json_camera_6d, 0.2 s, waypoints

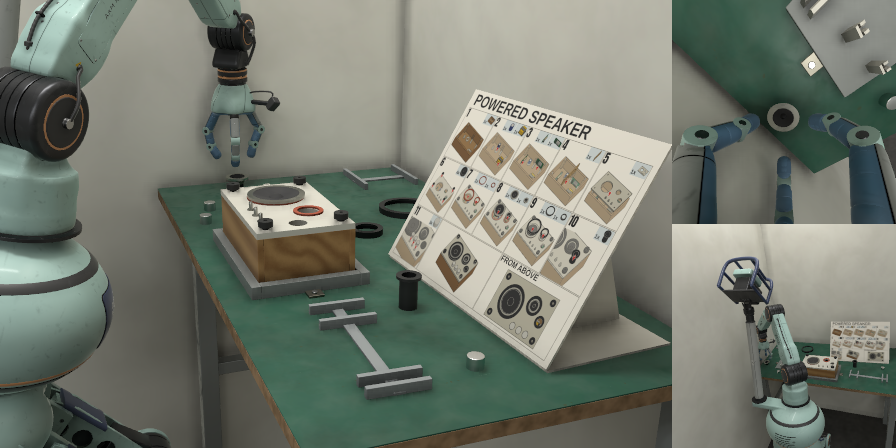R -211 -145 1707, -2 93 36, -77 21 -60, 63, tips 0 -39 147, 34 20 147, -34 20 147. Base. Camera 481, 0 -95 -32
{"arm": {"position": [-0.211, -0.145, 1.707], "rotation": [0.634, 0.287, -0.719, -0.773, 0.212, -0.598], "gripper": 0.063, "thumb": [0.000, -0.039, 0.147], "index": [0.034, 0.020, 0.147], "middle": [-0.034, 0.020, 0.147]}, "base": [0.000, 0.000, 0.000]}

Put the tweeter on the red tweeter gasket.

{"arm": {"position": [-0.211, -0.135, 1.711], "rotation": [0.701, 0.268, -0.661, -0.713, 0.242, -0.658], "gripper": 0.063, "thumb": [0.000, -0.039, 0.147], "index": [0.035, 0.020, 0.147], "middle": [-0.034, 0.020, 0.147]}, "base": [0.000, 0.000, 0.000]}
